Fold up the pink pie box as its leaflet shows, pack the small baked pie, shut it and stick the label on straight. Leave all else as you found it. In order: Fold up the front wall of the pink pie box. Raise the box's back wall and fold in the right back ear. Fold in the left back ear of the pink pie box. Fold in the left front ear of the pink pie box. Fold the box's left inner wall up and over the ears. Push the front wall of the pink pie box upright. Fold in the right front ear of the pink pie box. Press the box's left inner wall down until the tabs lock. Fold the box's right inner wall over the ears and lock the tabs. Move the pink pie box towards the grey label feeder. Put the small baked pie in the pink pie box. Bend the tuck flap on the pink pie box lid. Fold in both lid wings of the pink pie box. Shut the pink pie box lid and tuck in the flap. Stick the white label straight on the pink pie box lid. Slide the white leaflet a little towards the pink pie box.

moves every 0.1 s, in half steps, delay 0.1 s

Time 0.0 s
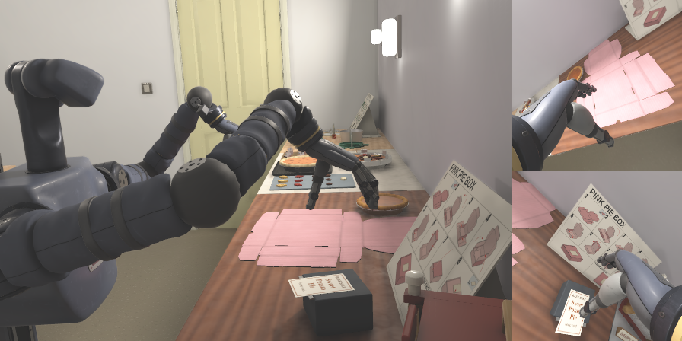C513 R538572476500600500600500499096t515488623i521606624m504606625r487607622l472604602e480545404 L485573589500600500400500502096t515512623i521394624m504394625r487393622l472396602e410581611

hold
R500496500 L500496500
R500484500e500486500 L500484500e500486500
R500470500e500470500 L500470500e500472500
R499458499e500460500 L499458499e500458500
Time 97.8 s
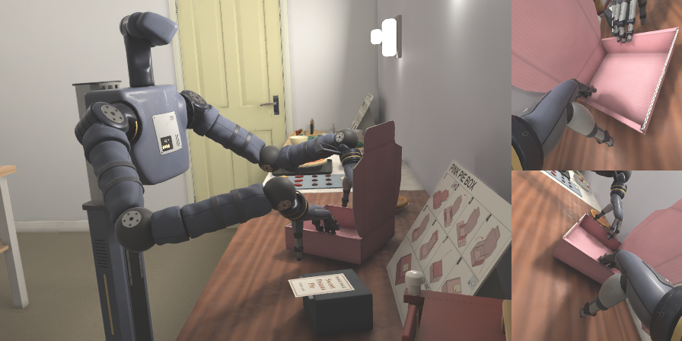C513 R527613527514597518560477576096t515488623i521605624m504605625r487606622l472605602e431584489 L564611585490599495473502596096t515511623i521395625m504395625r491396622l472397603e508584662

R459508421500490500500 L475506468501474499500r485520502
R460510425500492500500 L478506471501476499500
R471518446499494501500m501497500 L493512490501480499500r485520502
R482524470m501498500r502493501 L509520508503482500500
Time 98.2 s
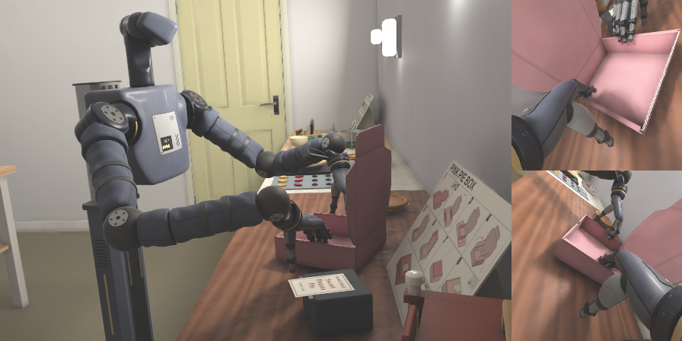C513 R521614514513597520555476580096t515488623i521606624m504605625r487606622l472605602e427582486 L555612574490599494466502594096t515511623i521395625m504395625r491396622l472397603e505589659

R492518488 L516518512r485519502
R496512496499500499500 L513510507
R500512500 L508510500r485518502
R501512501i500476505m500499500r502495501 L507510495r487516501
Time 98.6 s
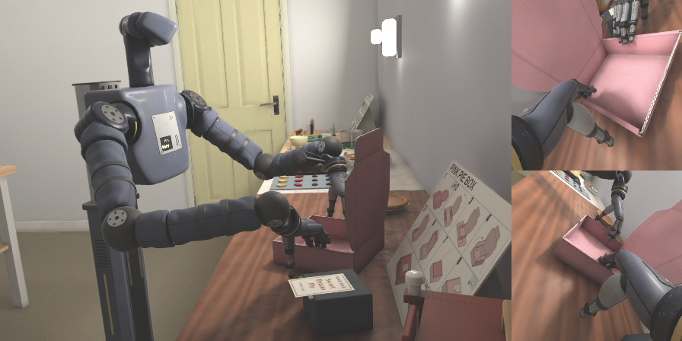C513 R521616513513597520554476581096t515488623i521605625m505605625r488604622l472605602e427583486 L553614572491599494464502593096t515511623i521395625m504395625r487398622l472397603e504590657

R499512499i500478504m499501500r501497501 Lr489513501
Ri500481503m499502500r501500500 L510510507r492510501
Ri500483503m499502500r500503500 Lr493508501
Ri500486503r499506499 Lr493506501
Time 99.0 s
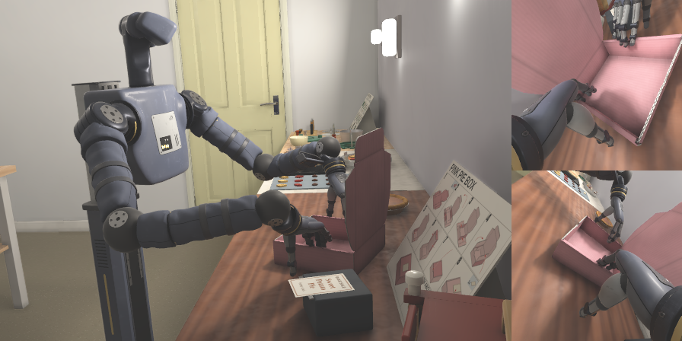C513 R522615515514597520554475581096t515488623i521599626m504605625r489600623l472605602e427583487 L553614570491599494462503593096t515511623i521395625m504395625r482403623l470397603e504590656

Ri500487502m500501500 Lr493504501
Ri501489502r499503499 Lr494503500
Ri501489502 Lr494503500
Ri501490502 Lr495502500
Ri501491502 Lr495501500
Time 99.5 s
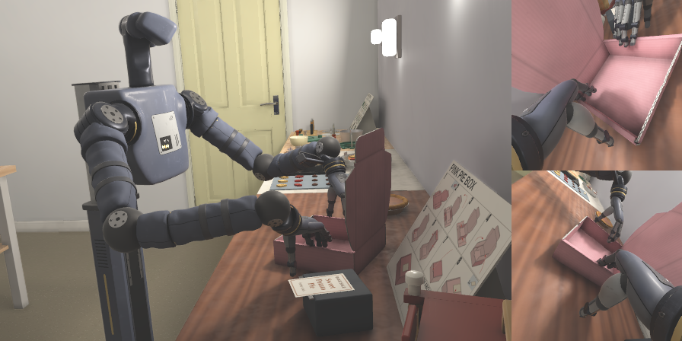C513 R522616515514597520554475581096t515488623i520600626m504606625r488606622l472605602e427583487 L553614571491599494462503592096t515511623i521395625m504395625r483400623l470397603e504590657

Ri502492502 Lr495501500
Ri502493501 Lr495501500
Ri502494501 Lr494501501
Ri502494501 Lr494501501
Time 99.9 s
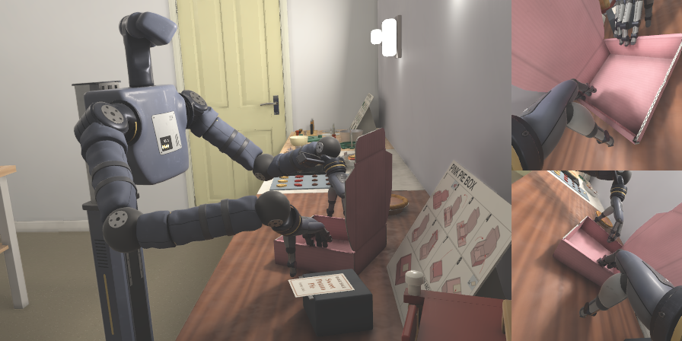C513 R522616514514597520554475581096t515488623i520601625m504606625r488607622l472605602e427583487 L553614571491599494461502592096t515511623i521395625m504395625r484397622l471396603e504590657

Ri502495501 Lr495502501
Ri502496501
Ri502497500 Lr496503500
R496512496i502498500
Lr497502500
Ri502498500 Lr497502501
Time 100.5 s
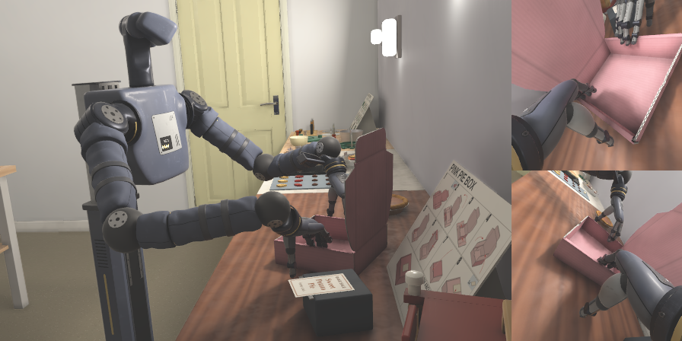C513 R522616514514597520554476581096t515488623i521605624m504606625r488607622l472605602e427583486 L553614571491599494461502592096t515511623i521395625m504395625r484395621l471396603e504590657

Ri502498500 Lr498502501
Lr498502501
Ri502499500 Lr498503501
Lr498503501
hold
Ri501499500 Lr498503501
hold
Ri501499500
hold
Ri501500500
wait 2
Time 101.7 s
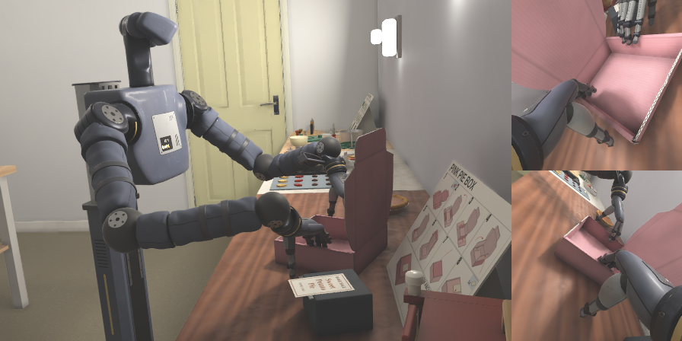C513 R521616514513597520554476581096t515488623i521607624m504606625r488607622l472605602e427583486 L554615571491599494460502591096t515511623i521395625m504395625r487394622l472397603e504590657

R503508506i501499500 L497506497
R508508512 L495506493
R509506517i501499500 L493506490
R509504517 L493502490r499503500
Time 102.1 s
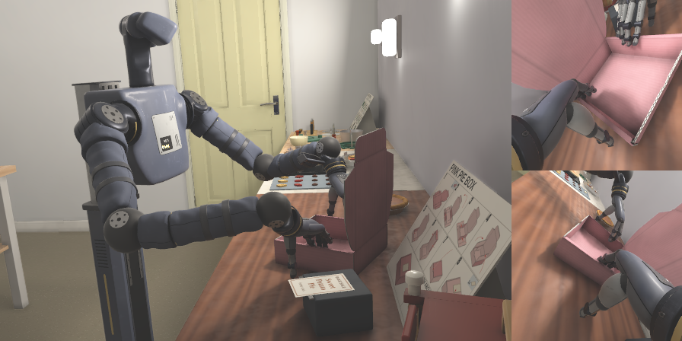C513 R522617515513597520554476581096t515488623i522605624m504606625r488607622l472605602e428583487 L554615571491599494459502591096t515511623i521395625m504395625r486395622l471397603e504590656

R507486510i500504498 L494486492r500502500
R503462503i499504499e505482488 L496466496r501501500l501500500
R500452500i499503499 L497452497r501499500
R500454500 L499454499r502498500
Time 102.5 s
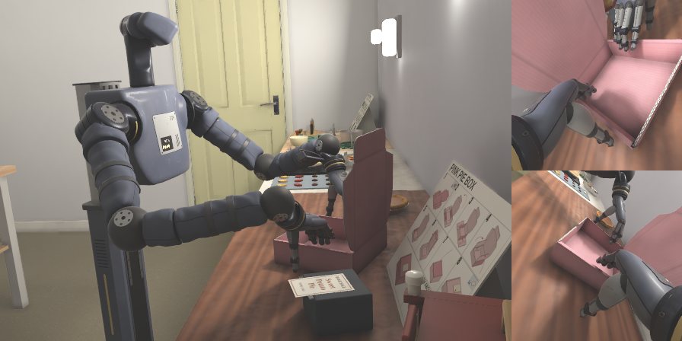C513 R524613517513597519554477581096t515488623i522604625m504606625r488607622l472605602e429582487 L553611570491599495459501591096t515511623i521395625m504395625r486397622l472397603e505589655

R499472501 L499472499r501498500
hold
hold
hold
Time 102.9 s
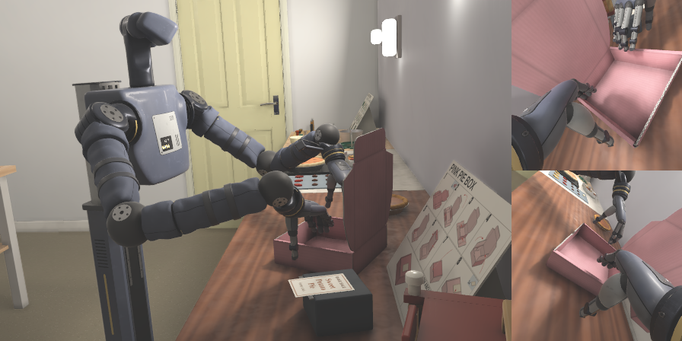C513 R523607517513597519554477581096t515488623i521606624m504606625r488607622l472605602e430580485 L553605570490599495459501591096t515511623i521395625m504395625r487395622l472397603e507587655

L500500500
R501486501 L507484507500496500500
R502460504 L518458519499486501500
R505448515503504500500 L528452534499476504500
R507458534504512498500 L536472544499468507500
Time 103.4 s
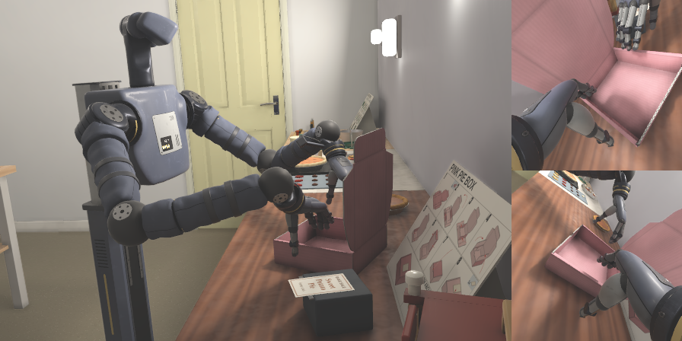C513 R524603517513597519554477581096t515488623i521606624m504606625r488607622l472605602e431578485 L554601571490599494455501589096t515511623i521395625m504395625r487395622l472397603e508585655

R512472549508516497500 L541490549497464509500
R515484555510518495500 L544498549497464509500
R516490559510518495500 L544500549499464507500
R515494560511518497500 L543500551499464507500
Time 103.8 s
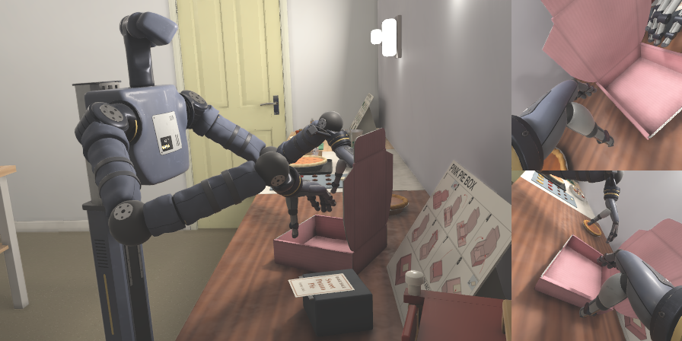C513 R526596527517596523562472574096t515488623i521606624m504606625r488607622l472605602e431579485 L563597581487599489434499575096t515511623i521395625m504395625r487395622l472397603e509584660

R516494559511518497500 L543498551499464507500
R516494559508518497500 L541498549499464507500
R515494560508518497500 L543498548499464507500
R515494560510518495500 L541500549499464507500e506488517
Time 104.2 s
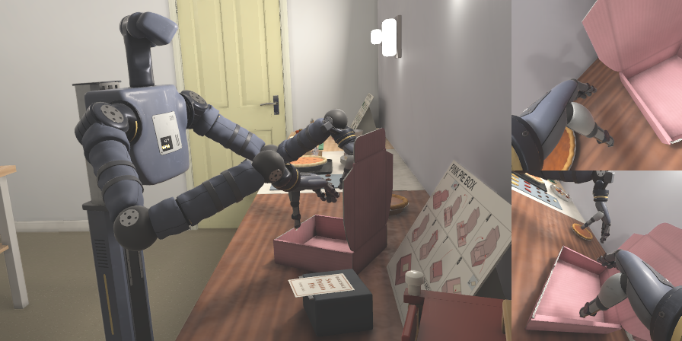C513 R530595540522594527570465562096t515488623i521606624m504606625r488607622l472605602e432584489 L572596592484598484416495554096t515511623i521395625m504395625r487395622l472397603e509583664

R516494559510518495500 L543498551499464507500
R515494557510518495500 L543498551499464507500
R514494559510518495500 L541498549499464507500
R515494560510518495500 L541498549499464507500
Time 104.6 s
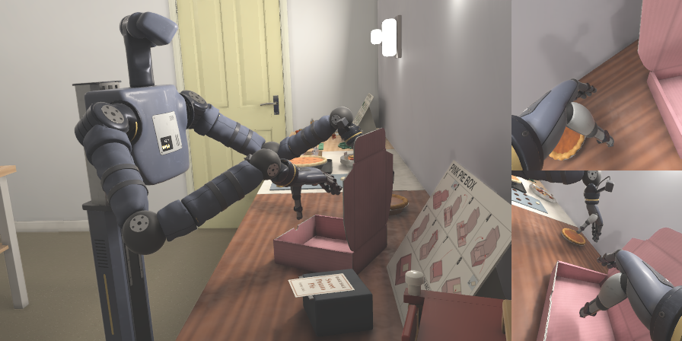C513 R534593553529591530577459549096t515488623i521606624m504606625r488607622l472605602e435588495 L582596603484596479405490529096t515511623i521395625m503395625r487395622l472397603e510581666

R516494559510518495500 L541498549499464507500
R516494559510518498500 L541498549499464507500
R515494560508518497500 L543498548499464507500
R515494560510518495500 L541498549499464507500
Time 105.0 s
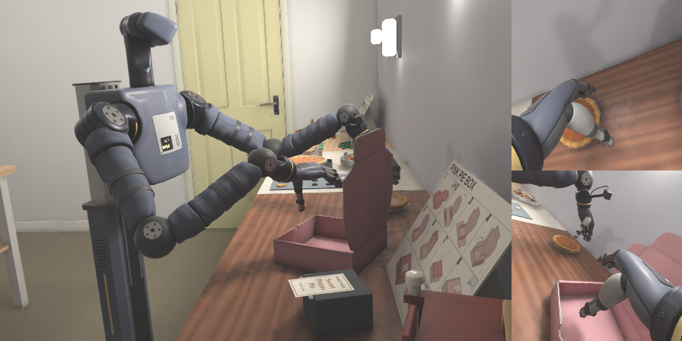C513 R538592566536588533582454535096t515488623i521606624m504606625r488607622l472605602e439595505 L591596613485595473401485502096t515511623i521395625m503395625r487395622l472397603e512578667

R515494560510518495500 L541498549499464507500
R515494557508520497500e516518553 L541498549499464507500
R515496557508520497500e520504537 L543498548497464506500
R516500559510518495500e518504539 L541498549499464507500
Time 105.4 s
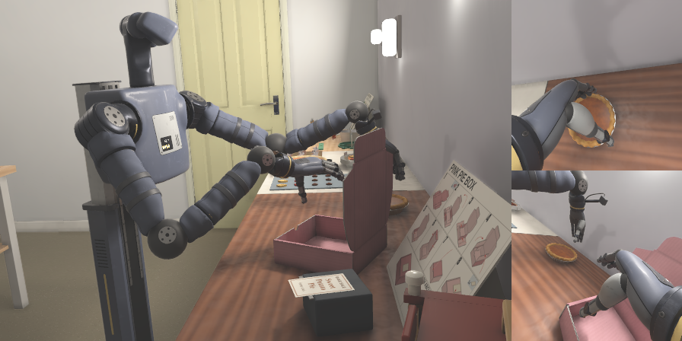C513 R541590579543584533584450519096t515488623i521606624m504606625r488607622l472605602e442600518 L601595624487594468406478475096t515511623i521395625m503395625r487395622l472397603e515573666

R515510555510516495500e509514552 L541500549499464507500
R512526546507514498500 L541504549499464507500
R508542532504510498500 L535526541500468506500
R503554517 L525558529500476503500
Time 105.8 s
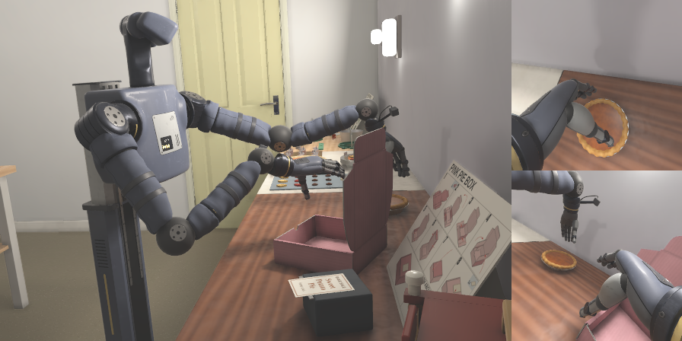C513 R545593591549581533585447505096t515488623i521606624m504606625r488607622l472605602e444603529 L610596635491593463417473451096t515511623i521395625m503395625r487395622l472397603e519565663

R502548504 L515562516500486503500
R501524499 L506532505
hold
hold
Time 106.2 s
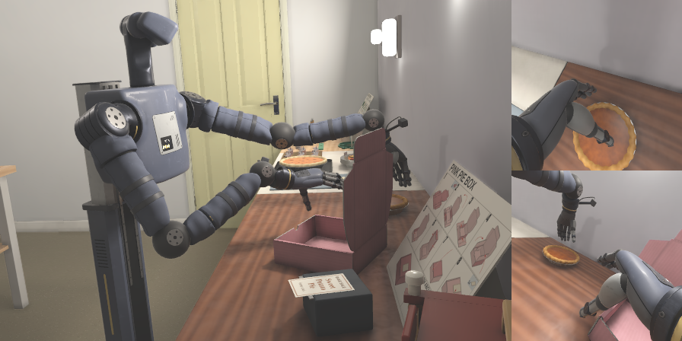C513 R546602593550580533584446503096t515488623i521606624m504606625r488607622l472605602e440606532 L614606639493592462425470442096t515511623i521395625m503395625r487395622l472397603e520564660

hold
hold
L499526501
L496552502
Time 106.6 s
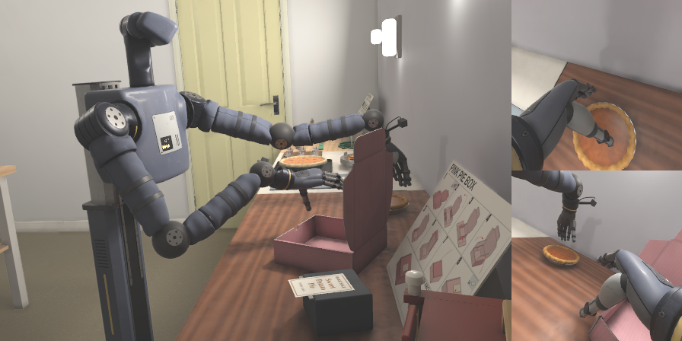C513 R546602593550580533584446503096t515488623i521606624m504606625r488607622l472605602e440606532 L614606639494592462424471442096t515511623i521395625m503395625r487395622l472397603e519564660

L497562500
L497556497
L486534492
L476512488
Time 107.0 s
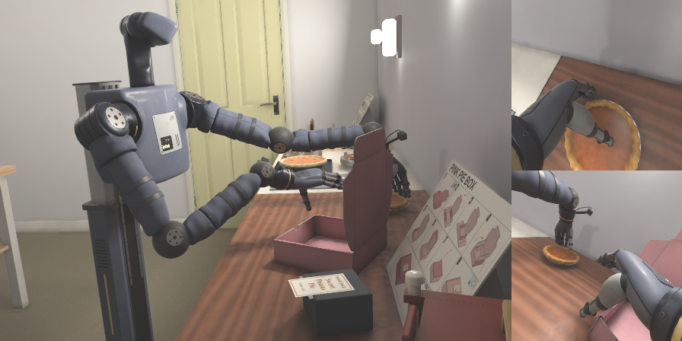C513 R546602593550580533584446503096t515488623i521606624m504606625r488607622l472605602e440606532 L613617639493592462424471442096t515511623i521395625m503395625r487395622l472397603e518568659

L471498484503500500500
L467498480503500503500
L458500472503502506500
L449500466505504507500
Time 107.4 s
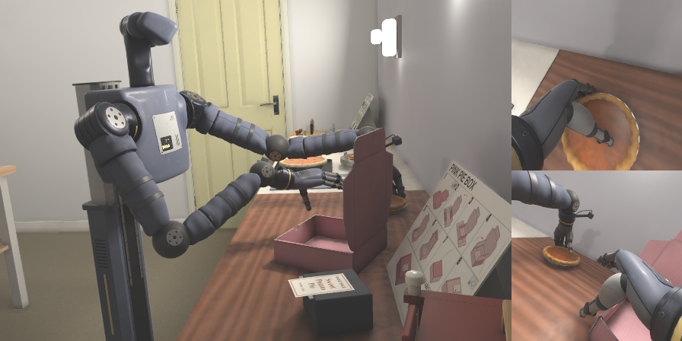C513 R546601593550580533584446504096t515488623i521606624m504606625r488607622l472605602e440606532 L607619636493593464425471441096t515511623i521395625m503395625r487394622l472397603e514575661

L445500465507504507500
L444500467507502507500e485524508
L443500464506502508500
L445500465506504508500
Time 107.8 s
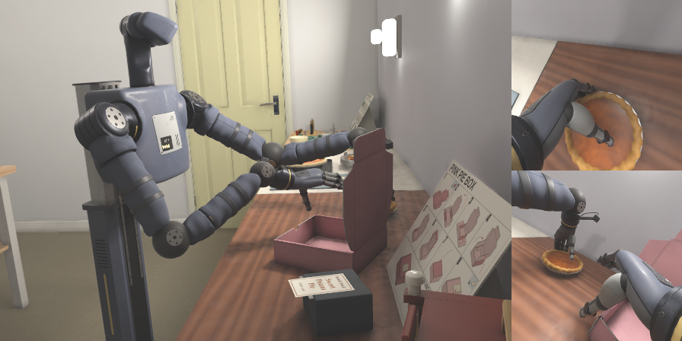C513 R546602593550580533584446503096t515488623i521606624m504606625r488607622l472605602e440606532 L596619629488594468425471441096t515511623i521395625m503395625r487395622l472397603e510582663

R500504500 L445500465506504508500
R500508500 L445500465506504508500
R499510501 L445500465505504507500
R499510501 L445500465506502505500
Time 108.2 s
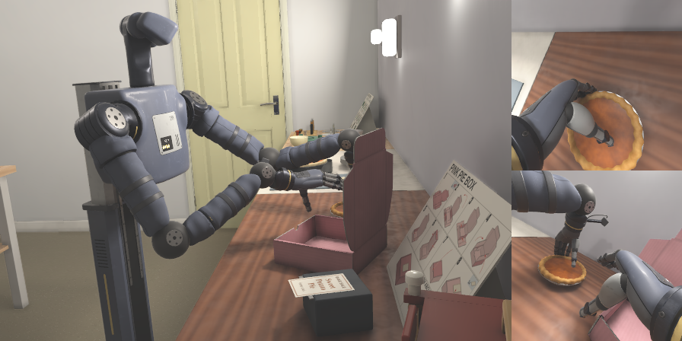C513 R546602593550580533584446503096t515488623i521606624m504606625r488607622l472605602e440606532 L583619621482595473425469442096t515511623i521395625m503395625r487395622l472397603e507586663

R500512500 L445500465507502507500
R499512499 L446502467506504508500
R499510499501500499500 L454500471505504507500
R500508500 L462500476503502506500
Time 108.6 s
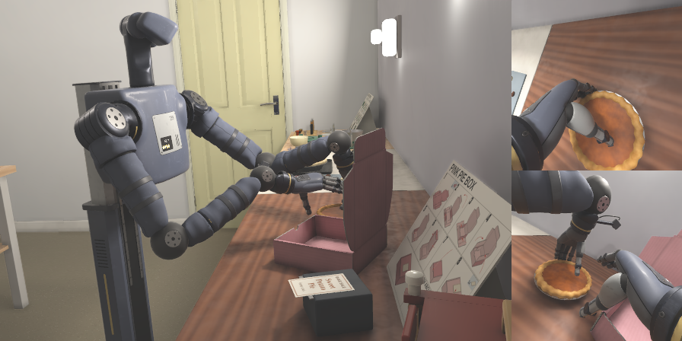C513 R546605593550580533584446503096t515488623i521606624m504606625r488607622l472605602e439607533 L571619614477595478425469442096t515511623i521395625m503395625r487395622l472397603e504590660

R500506500 L478500488503502503500
L493500496
hold
hold
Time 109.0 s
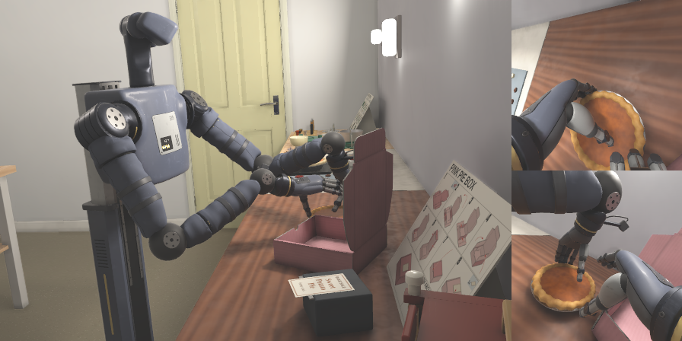C513 R546606593550580533584446503096t515488623i521606624m504606625r488607622l472605602e438608533 L565619611475595480425468442096t515511623i521395625m503395625r487395622l472397603e503591659

R510518501 L503500506
R519538504 L503502511
R514550505 L503504514
R507548504 L503502511500498500500
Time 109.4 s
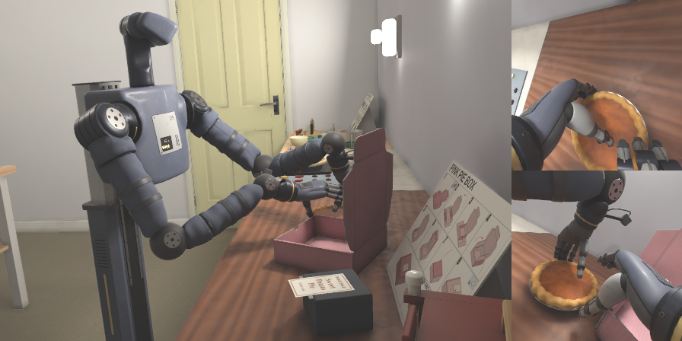C513 R548612594550580533584446503096t515488623i521606624m504606625r488607622l472605602e438608534 L566620612475595480425468442096t515511623i521395625m503395625r487395622l472397603e503591659

R506528505 L497500503
R509508508 L491500495
R512500511 L490500490
R515500511 L491500492
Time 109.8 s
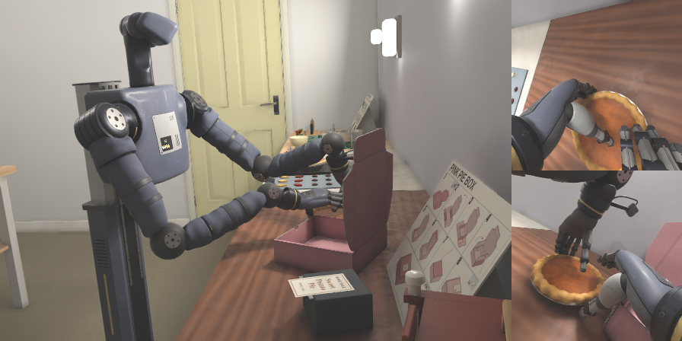C513 R550617595550580533584446503096t515488623i521606624m504606625r488607622l472605602e438608537 L565620613475595480426468441096t515511623i521395625m503395625r487395622l472397603e502592660

R513500509 L490500493
R513496509 L488500492
R509490508 L491492492e503496503
R504484504t503507503 L494486495i500506502m501501500
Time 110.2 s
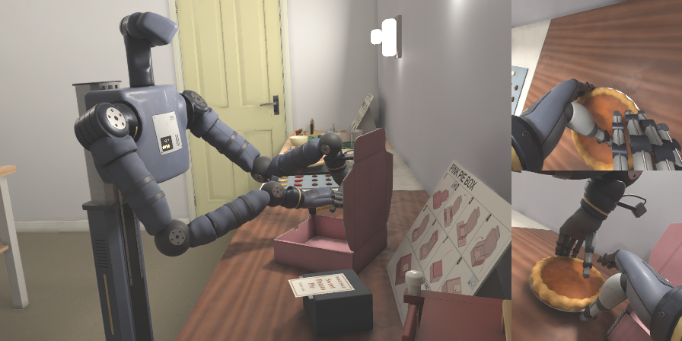C513 R552617597550580533584446504096t512482620i521606624m504606625r488607622l472605602e440607539 L564620612476595480426469441096t515511623i521390622m503394625r487393621l472397603e502592660

R502478504t505509504 L496482496i500508503
R502472504t506512505 L494478495i500509503m501502501r501503500
R503458503t507514505e515490495 L494462495499502501500i499509503
R503444503t507515506 L495448493i499510504m500503501r501503500e527466512
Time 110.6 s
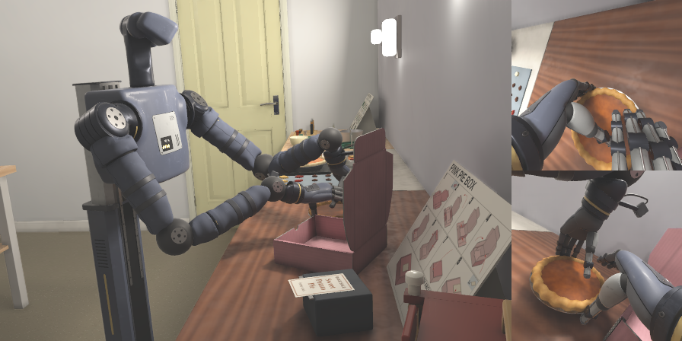C513 R552613597549581533584447504096t511480619i521606624m504606625r488607622l472605602e442607538 L564615612476595480426469441096t515511623i522391623m504394625r488393621l472397603e503591660

R503438503t508517507 L495444493i499511503r500504501e542440537
R502438504t508519507 L493444496i499513504e544430541
R503438506t509520507 L493444496i499513504e538430535
R503440506t509522507 L491446495e531438526
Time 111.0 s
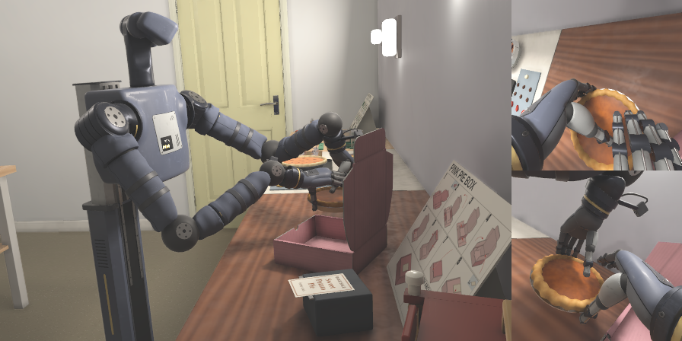C513 R552601597549581533585447504096t513480620i521606624m504606625r488607622l472605602e446604536 L564603612476595480425469441096t515511623i522393624m504396626r487395621l472397603e511580666

R504460504t509523507 L490468493i498512504e517462514
R504482504t509524507 L491490492i498513504
Rt509525507 Lr500501501
Rt509525507 Li498514504m500501499
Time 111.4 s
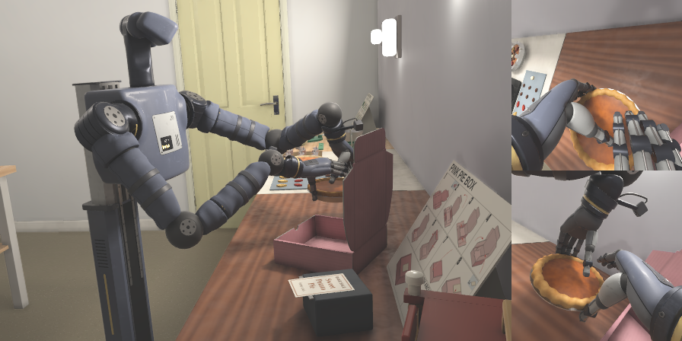C513 R552595597549581533585447504096t514483621i521606624m504606625r488607622l472605602e449602535 L564597612476595480426469441096t515511623i521393624m504395626r487395621l472397603e515571670

Rt509526507 Li498515504
hold
Rt510526506 Li498516504
Rt510526506 Li499517505m500502501r501503501
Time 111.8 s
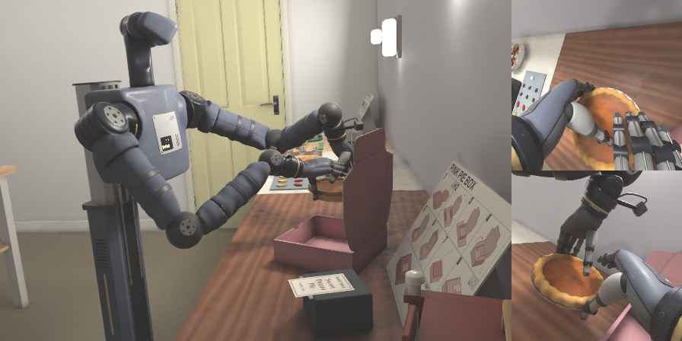C513 R552595597549581533585447505096t514486622i521606624m504606625r488607622l472605602e449601535 L564597612476595480426469441096t515511623i521392623m504394625r487394622l472397603e515571670

Rt510525505 L490502490i499518505
Rt510523505 Li499520505m500503501r501504501
R504494504 L488502489i498521505
R503494500503504497500 L487502482i498521505r501504501
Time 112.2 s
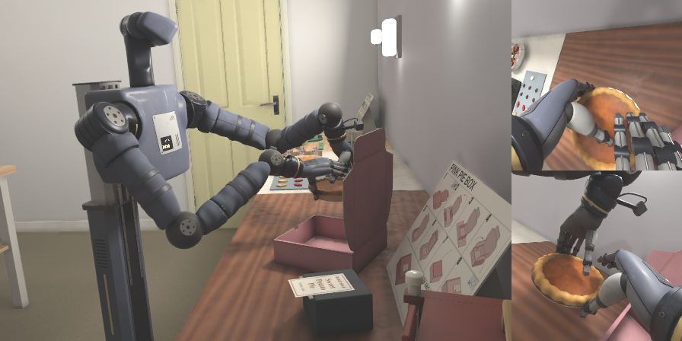C513 R552595597549581533585447505096t514488623i521606624m504606625r488607622l472605602e449601535 L564597612476595480426469441096t515511623i521392623m504394625r487393622l472397603e515571670

R501494493503506497500t510523505 L486502474500506503500m500503500r501504501e507492490
R498494479503510497500 L486500459500510503500i498521505e512480487
R493492466503514497500t510523505 L481498447499512501500m500503501e513478480
R488492457503516497500e480510487 L479498431497516503500i499521505r501504500e516472471
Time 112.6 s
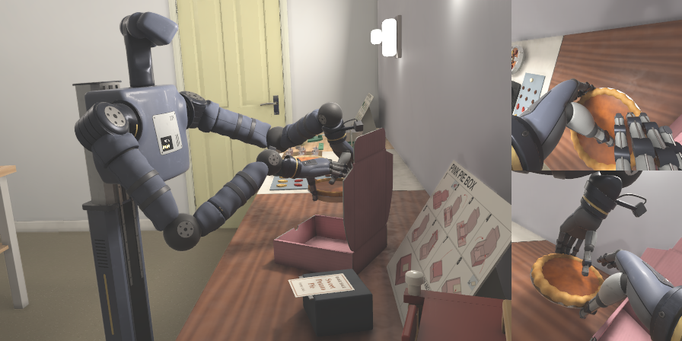C513 R551594592550581531585447501096t515487623i521606624m504606625r488607622l472605602e447602534 L564597608475595482424469443096t515511623i521393624m504395625r488394622l472397603e516568669

R484492447501520496500t510522505e482506470 L476498420497520503500e520464464
R482494437501522496500e476508470 L474498410499522501500e521462454
R482494428503524497500e475504463 L472498403499524501500i498520505r500503501e513474439
R480494424503526497500e473500459 L471500396500524503500m500502500e509486426
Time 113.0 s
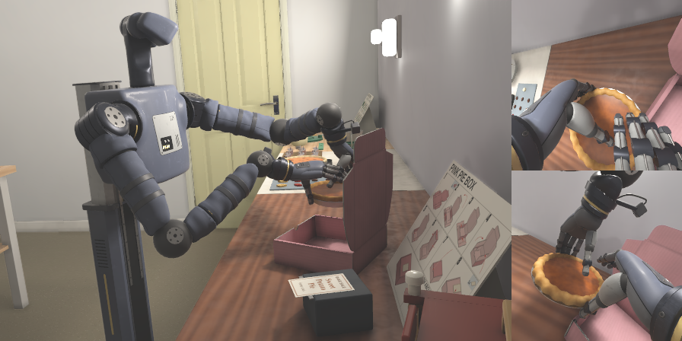C513 R546594579554581524584447491096t515487623i521606624m504606625r488607622l472605602e442604527 L561596593473595485417469454096t515511623i522393624m504396626r488395621l472397603e520561662

R479494420501528496500t510522505e469504469 L468502394499526504500
R480496419501528496500t510522505 L466502392497528503500
R481498420503528497500e460518499 L465502394499526501500r501502501
R482498423500526497500e463518504 L465504397499524501500
